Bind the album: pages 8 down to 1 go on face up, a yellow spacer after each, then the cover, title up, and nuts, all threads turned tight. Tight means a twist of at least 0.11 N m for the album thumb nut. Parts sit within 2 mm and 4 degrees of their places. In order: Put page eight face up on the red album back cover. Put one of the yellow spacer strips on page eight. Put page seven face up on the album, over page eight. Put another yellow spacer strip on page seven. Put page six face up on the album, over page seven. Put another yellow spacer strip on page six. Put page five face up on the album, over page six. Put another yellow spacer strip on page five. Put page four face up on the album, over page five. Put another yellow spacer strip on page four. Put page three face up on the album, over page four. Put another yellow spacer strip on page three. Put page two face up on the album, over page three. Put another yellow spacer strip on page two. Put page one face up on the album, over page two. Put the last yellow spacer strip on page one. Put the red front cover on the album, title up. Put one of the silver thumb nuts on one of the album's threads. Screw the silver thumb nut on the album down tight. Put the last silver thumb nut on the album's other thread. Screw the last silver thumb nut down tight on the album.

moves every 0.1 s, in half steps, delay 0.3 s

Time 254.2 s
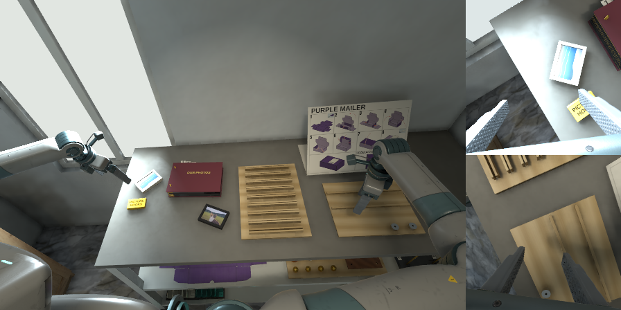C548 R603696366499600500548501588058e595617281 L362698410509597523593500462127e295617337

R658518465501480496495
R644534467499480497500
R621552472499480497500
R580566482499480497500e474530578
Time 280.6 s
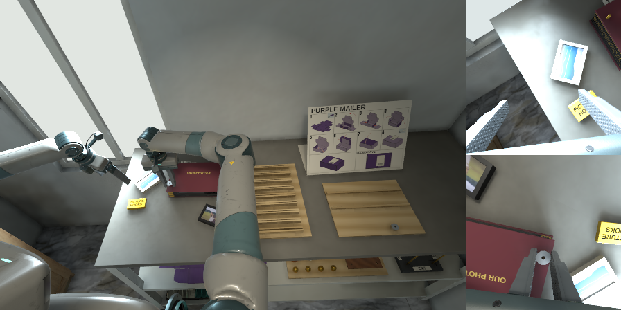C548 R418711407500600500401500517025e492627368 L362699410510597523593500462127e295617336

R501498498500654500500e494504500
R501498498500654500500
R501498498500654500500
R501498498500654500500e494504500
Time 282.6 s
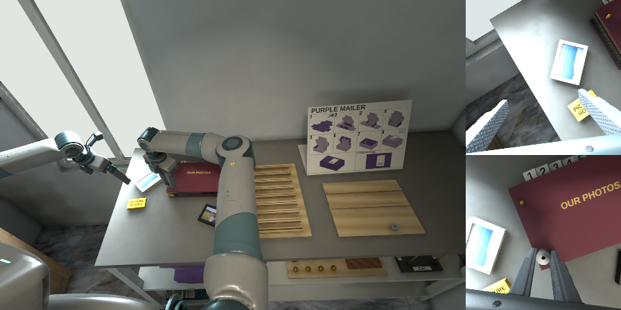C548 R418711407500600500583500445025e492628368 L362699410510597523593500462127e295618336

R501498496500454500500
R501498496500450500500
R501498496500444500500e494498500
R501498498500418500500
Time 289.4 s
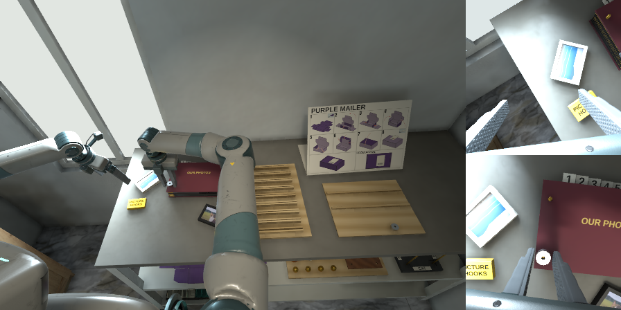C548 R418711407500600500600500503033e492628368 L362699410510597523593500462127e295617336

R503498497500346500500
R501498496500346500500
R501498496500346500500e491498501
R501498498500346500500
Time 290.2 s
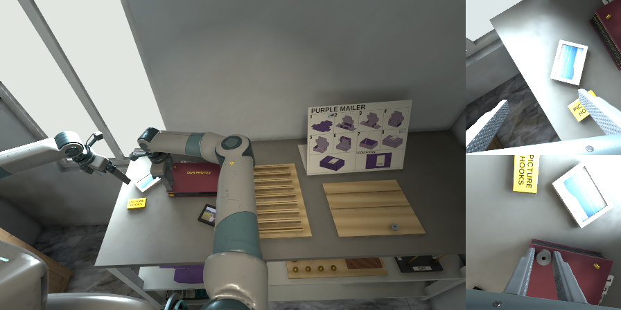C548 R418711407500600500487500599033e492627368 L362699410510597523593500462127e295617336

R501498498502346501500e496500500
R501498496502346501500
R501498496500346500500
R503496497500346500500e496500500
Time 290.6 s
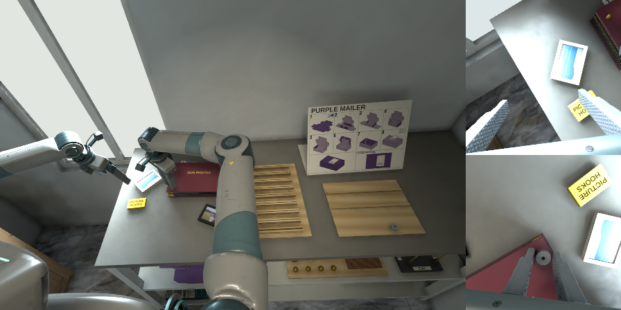C548 R418711407500600499418500557033e492627368 L362699410510597523593500462127e295617336

R503496499500360500500
R503498499500438500500
R501498498500526500467e496502499
R501498498500600500500
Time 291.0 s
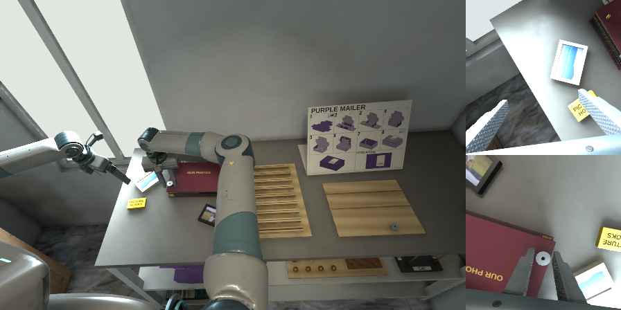C548 R418711407500600500405500468033e492626368 L362699410510597523593500462127e295618336

R503498499500634500500
R503498499500646500500e494502500
R503498499500650500500
R503498499500652500500
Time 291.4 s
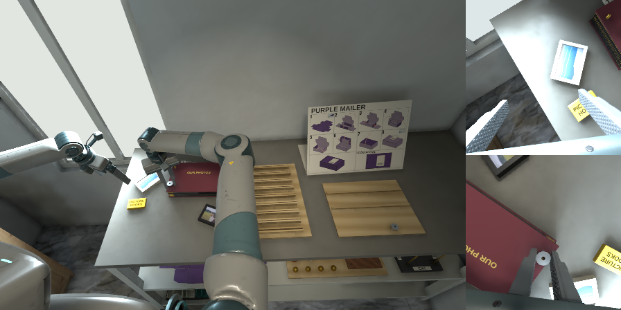C548 R418711407500600500406500467025e492626368 L362699410510597523593500462127e295618336

R503498499500652500500e498504499
R503498499500652500500
R503498497500652500500
R503498497500652500500e496502500
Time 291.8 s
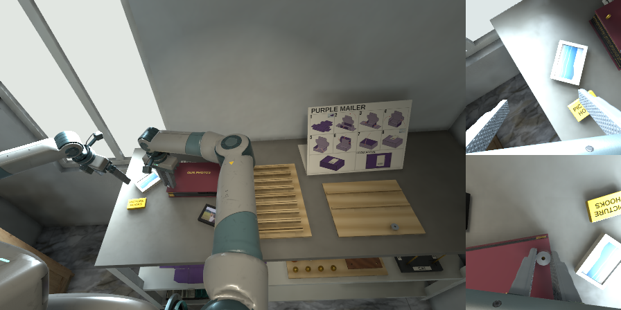C548 R418711407500600499416500554025e492627368 L362699410510597523593500462127e295617336

R503498497500650500500
R503498497500650500500
R503498497500644500500
R503498497498606499500
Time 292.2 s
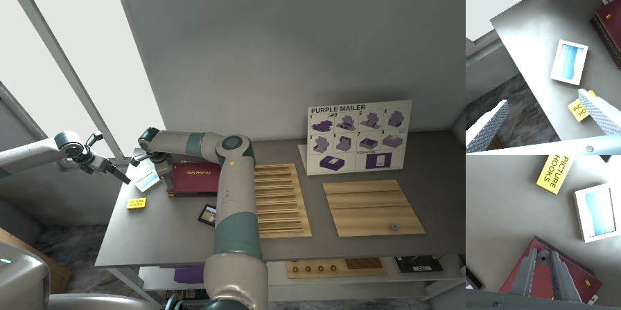C548 R418711407500600500472500596025e492627368 L362699410510597523593500462127e295618336

R503498497498562499500
Re489500500
hold
R501498496500502500500
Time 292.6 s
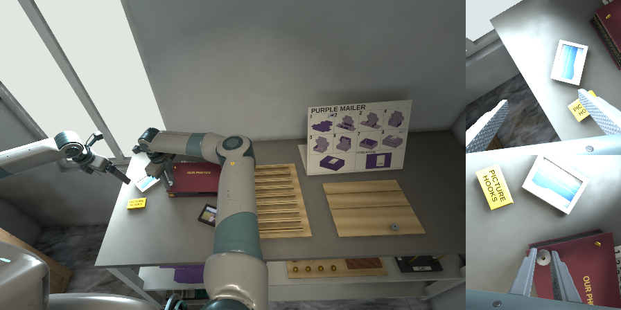C548 R418711407500600500550500587025e492628368 L362699410510597523593500462127e295618336

hold
hold
hold
R503498497500516500500
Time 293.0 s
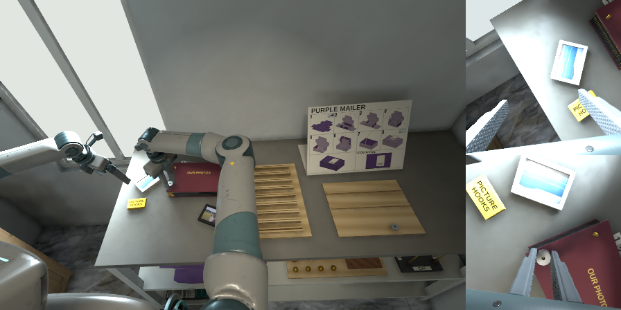C548 R418711407500600500556500583025e492627368 L362699410510597523593500462127e295617336

R503498497500532500500
R503498497500544500500
R503498497500550500500
R503498497500552500500
R501498498500552500500e491498501
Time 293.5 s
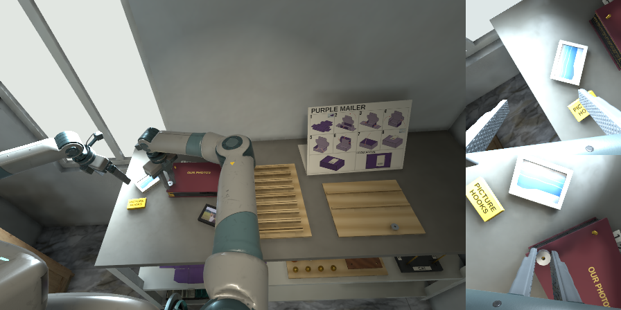C548 R418711407500600500561500579025e492627368 L362699410510597523593500462127e295617336

R501498498500552500500
R501498498500550500500
R501498496500542500500
R501498496500532500500
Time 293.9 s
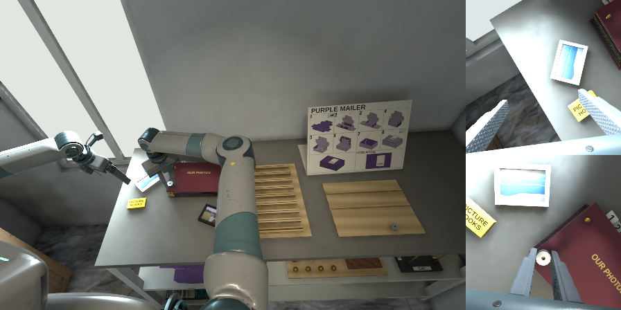C548 R418711407500600500580500560025e492628368 L362699410510597523593500462127e295617336

R503498497500524500500
R503498497500520500500
R501498496500518500500
R501498496500518500500
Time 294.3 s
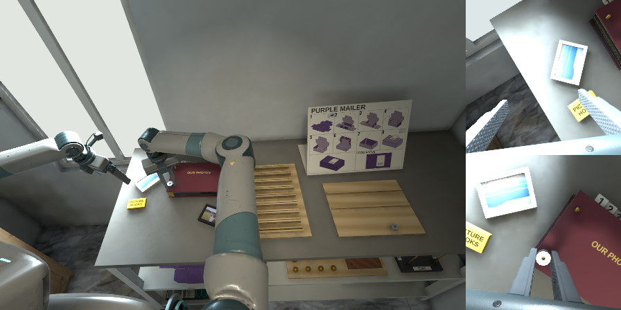C548 R418711407500600500593500538025e492627368 L362699410510597523593500462127e295618336

R501498496500528500500
R501498498500538500500
R501498498500546500500
R501498498500548500500
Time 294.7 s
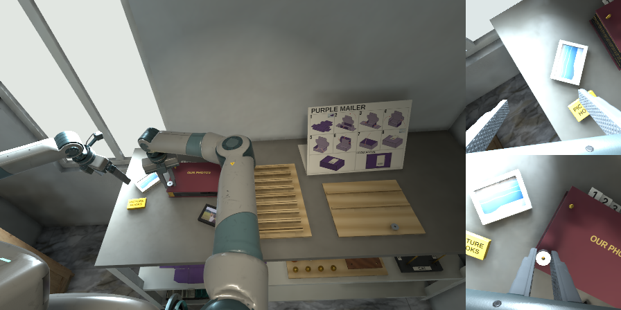C548 R418711407500600500596500529025e492628368 L362699410510597523593500462127e295618336

R501498496500486500500
hold
hold
hold
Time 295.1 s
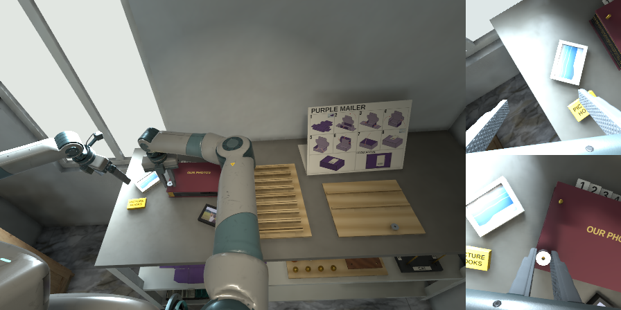C548 R418711407500600500600500508025e492628368 L362699410510597523593500462127e295618336

hold
R503498497500514500500
R503498497500530500500e496496500
R501498496500542500500
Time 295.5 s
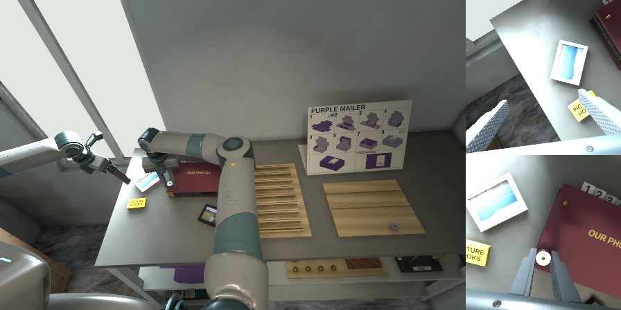C548 R418711407500600500598500520025e492629368 L362699410510597523593500462127e295618336

R501498498500544500500
R501498498500534500500
hold
hold
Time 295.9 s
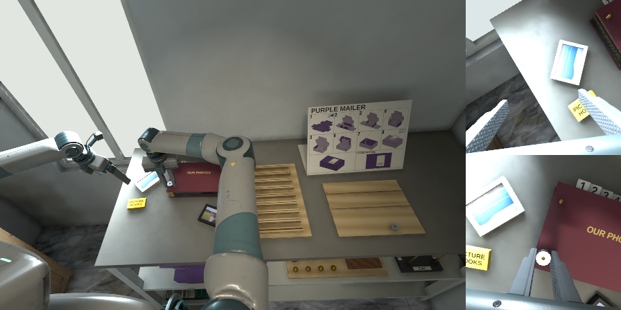C548 R418711407500600500600500509025e492628368 L362699410510597523593500462127e295618336

hold
hold
hold
R501498496500500500510
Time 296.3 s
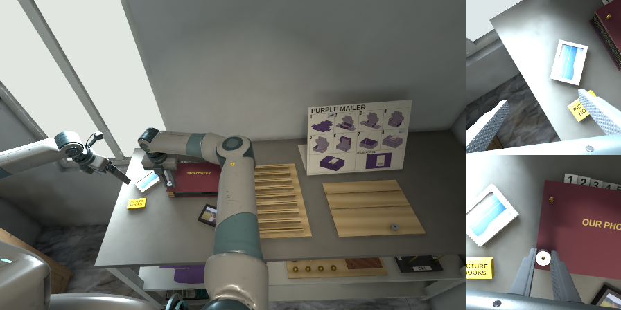C548 R418711407500600500600500495025e492628368 L362699410510597523593500462127e295618336

hold
hold
R503498499
R504484500
R504462500
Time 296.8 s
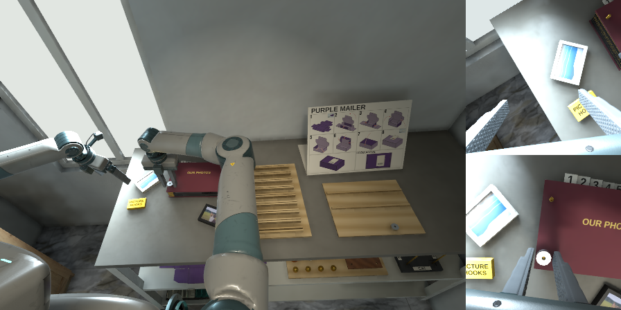C548 R418711407500600500600500494035e492628368 L362699410510597523593500462127e295618336

R519446495500496500500
R551446486500490500500
R590458478500480500500
R628472469500472500500e631478485
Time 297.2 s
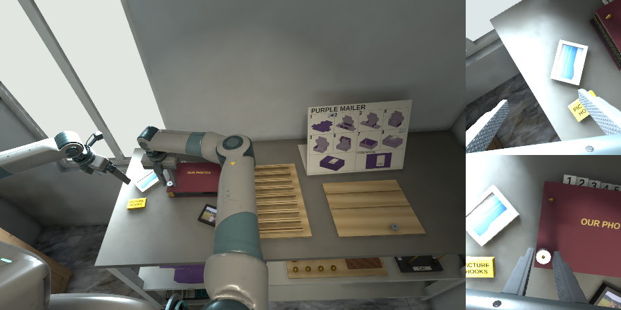C548 R418707407500600500600500495035e493626368 L362699410510597523593500462127e295618336

R652482463500466500500e647484476
R664488461500462500500e656484465
R667490458498460499500e656490454
R669492457498460499500e653492444
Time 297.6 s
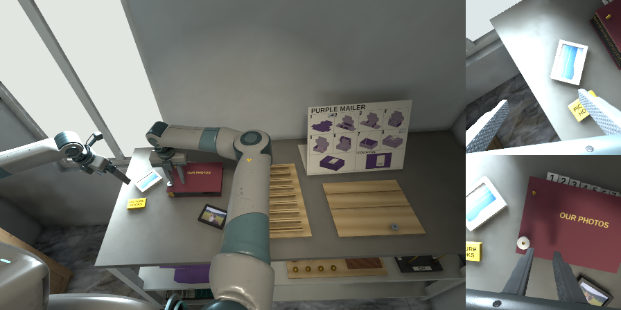C548 R434702403500600501600500507035e511622366 L362699410510597523593500462127e295618336

R669492457498460499500e650492436
R669494457498462499500e642490429
R669492459498462499500
R669490459498460499500
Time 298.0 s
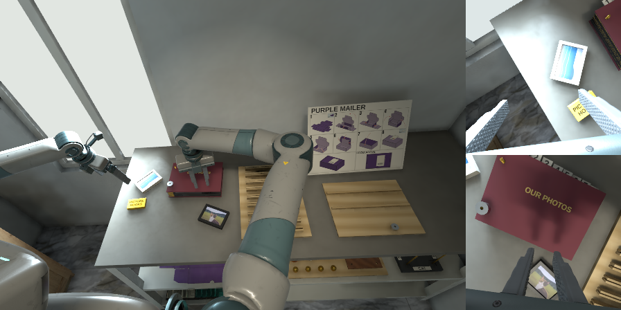C548 R457701397500600501596500526035e530620360 L362698410510597523593500462127e295617336

R669490459498460499500
R669492459498460499500e616490402
R667492458501462498500
R667492458501462498500
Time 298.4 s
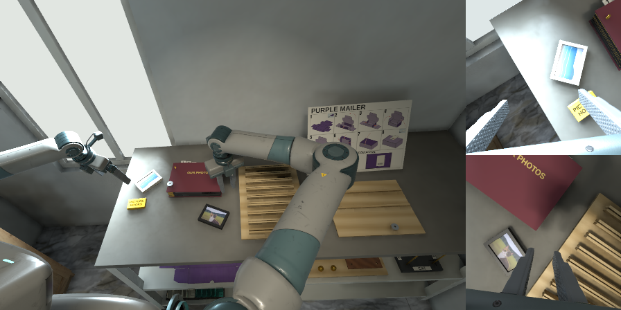C548 R483700391499600500589500546035e553619348 L362699410510597523593500462127e295618336

R667492458501460498500
R669492459498460499500
R667496458498462499500
R667498458500462500500e565500390
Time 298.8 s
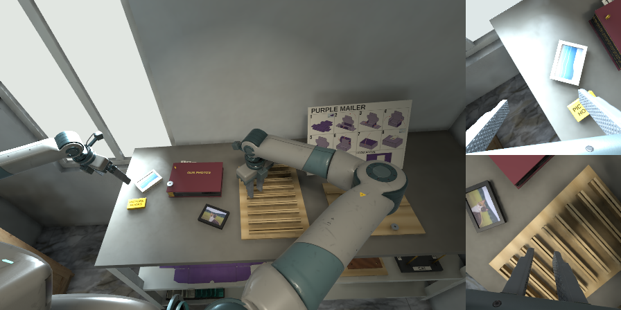C548 R510699385499600500577500564035e571618331 L362699410510597523593500462127e295618336

R666502460501464498500e558498392
R666502460501464498500e547498396
R666502460501464498500e541500402
R667502458501464498500
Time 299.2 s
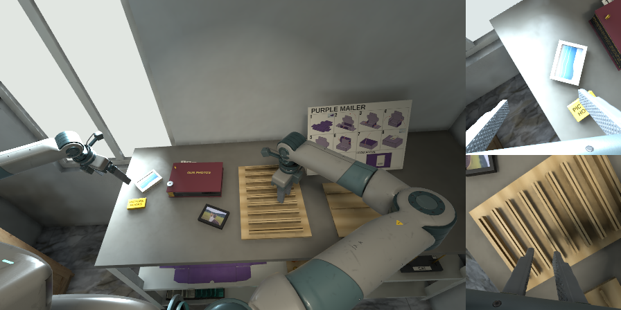C548 R539699377499600500560501580035e586618307 L362698410510597523593500462127e295618336

R667502458501464498503
R667502458501464498500
R667502458501462498500
R667502458501462498500
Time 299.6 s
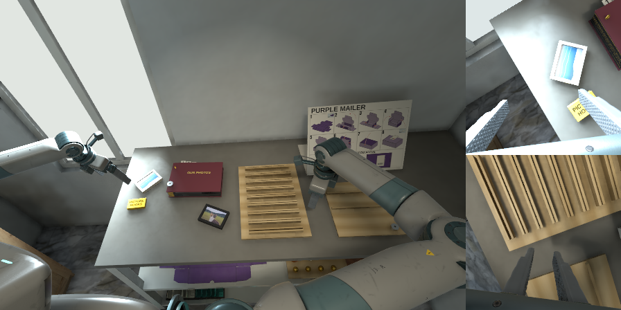C548 R562699372499600500546500589035e591618295 L362699410510597523593500462127e295618336

R667502458501462498500
R666500460501464498500
R666500460501464498500
R667502458499464497500
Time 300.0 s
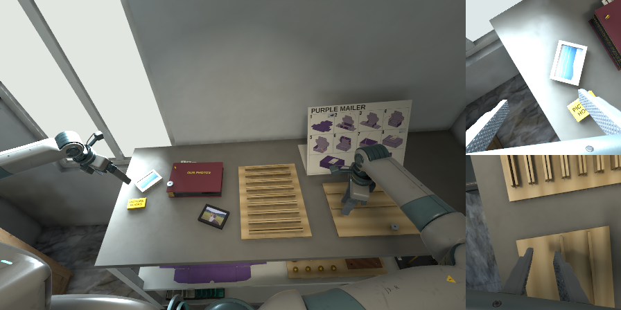C548 R588700365499600500527500596038e595618282 L362699410509597523593500462127e295618336

R657512461501462498500
R641530465501456498500
R610550472501456496500
R567564483501460496500
